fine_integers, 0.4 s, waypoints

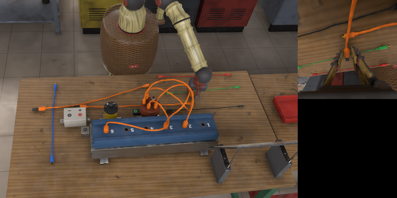R 517 280 855, -34 11 -93, -28 -96 -1, 30. Base. Camera 1589 -351 2262, -59 21 -78, 20 97 11
51688,27989,85520,-30011,4276,5554,2998,0,0,0

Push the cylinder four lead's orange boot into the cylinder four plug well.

51784,28042,84517,-30007,4279,5533,2999,-15,10,1
